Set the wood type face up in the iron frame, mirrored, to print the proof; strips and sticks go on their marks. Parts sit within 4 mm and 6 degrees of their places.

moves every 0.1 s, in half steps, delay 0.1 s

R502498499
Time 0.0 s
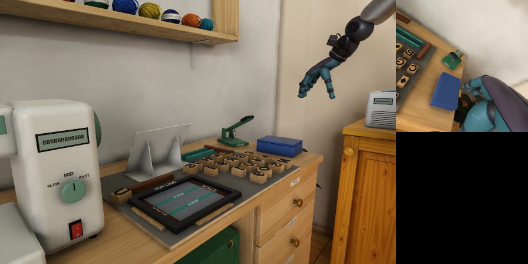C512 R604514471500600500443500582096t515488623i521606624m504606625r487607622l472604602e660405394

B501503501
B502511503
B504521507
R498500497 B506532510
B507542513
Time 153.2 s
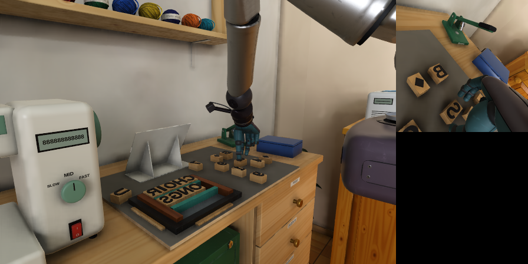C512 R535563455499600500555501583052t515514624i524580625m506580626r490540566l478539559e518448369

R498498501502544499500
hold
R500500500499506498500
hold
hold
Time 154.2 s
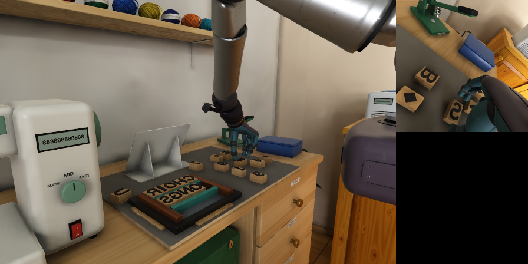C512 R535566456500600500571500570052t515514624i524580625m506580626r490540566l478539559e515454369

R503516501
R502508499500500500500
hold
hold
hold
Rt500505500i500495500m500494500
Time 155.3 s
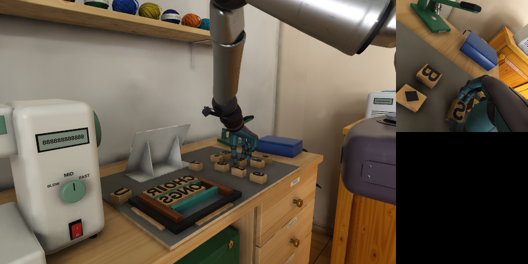C512 R535568456500600500571500570039t515518625i524573626m506572626r490540566l478539559e514455370

Rt500503500i500499500m500498499
Rt500509498i499498499m500496498r500500498l501500499
Rt501514498i499496499m500494499r500500497l501500497
Rm500494498r500500497
R502494499i499494499m500493498r500500497l501500497
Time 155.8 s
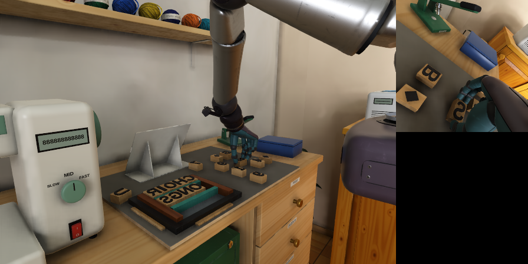C512 R535568456500600500571500570038t515520624i524573625m506572626r490540563l479539557e514455370

R502474499500498500500r500500497
R498452494500494500500r500500497l500500498
R489448479500482500500i500494499r500500497l500500498
R480456463500470500500
R473474453500462500500r500501498l500501498
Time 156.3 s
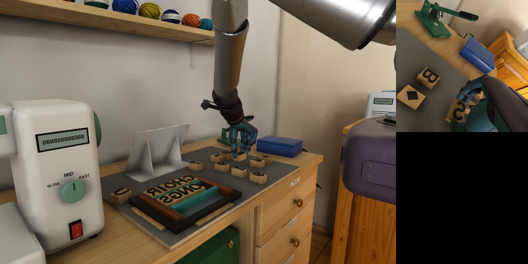C512 R533560453500600500565500576038t515519624i524572625m506572625r490540559l479539554e516448365

R470486450500458500500
R469496448500456500500
R469498448500454500500t500512498r499501498l500501499
R469500448500456500500
R469500448500456500500
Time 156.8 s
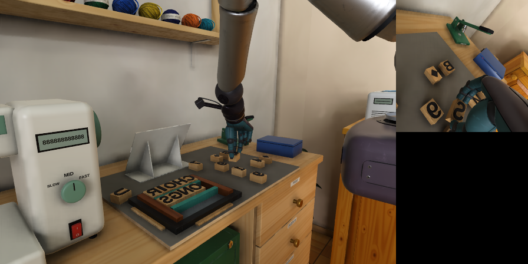C512 R526559442500600500537500593038t515519624i524572625m506572625r490541557l478541552e518442355

R468500446500456500500r500502499l500501499
R469500448499456503500
R469498448499456503500
R471498447500456500500
R471498447500456500500
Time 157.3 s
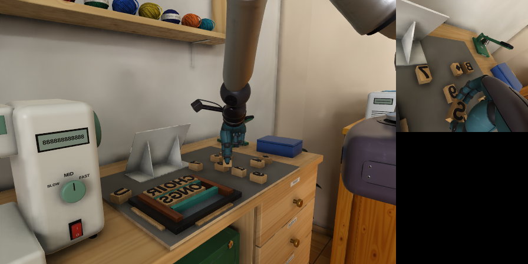C512 R519559430500600500504500600037t515519624i524572625m506572625r490543556l478542551e521437349

R471500447500456500500
R469500448499456503500
R469498448500456500500
R469498448500456500500
R469498448500456500500e506490484
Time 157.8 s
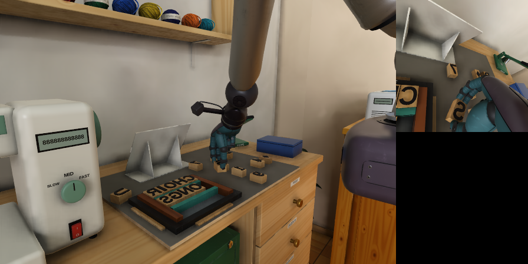C512 R511559418500600500468500595037t515519624i524572625m506572625r490543556l478542551e523434344

R469498448498456501500
R469498448499456503500
R471500447501456502500
R472500449500456500500
R473502453500458500500
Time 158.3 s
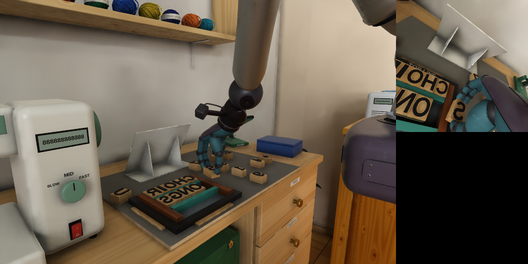C512 R505559408500600500442500581037t515519624i524572625m506572625r490543556l478542551e525432342

R476504460498464501500
R486504473
R494502487500490500500
hold
hold
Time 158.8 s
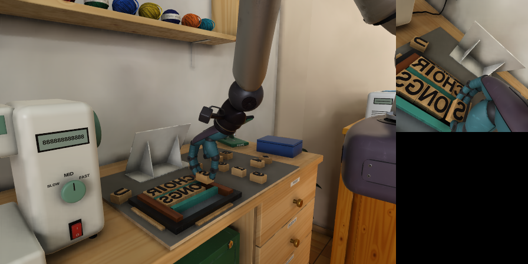C512 R501560402500600500429500571037t515519624i524572625m506572625r490543556l478542551e525431342

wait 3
R503498501
hold
hold
R501500502500498500500t502512498m500494499
R500504500502498499500
R500508500
R502510499502498499500
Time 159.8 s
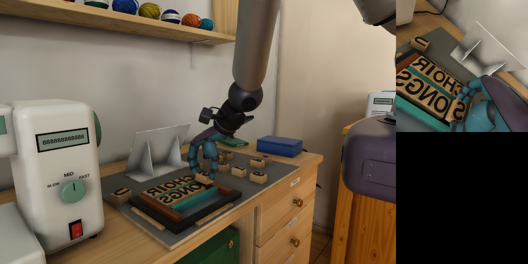C512 R501560402501600501429500570038t516519625i524572625m506572626r490543556l478542551e524432342

R503508501
R503506501
R502502499
R499500498
R499500498
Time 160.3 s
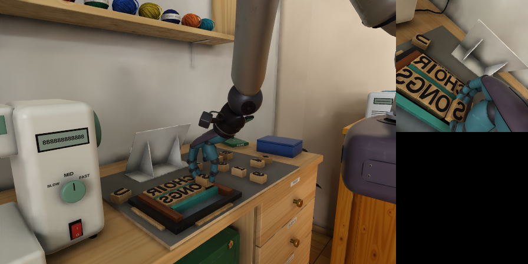C512 R501562402501600501428500569038t516519625i524572625m506572626r490543556l478542551e523434342

R501502497
R502510499t500512498
R502518499e482522495
R499516503e483522496
R498510505
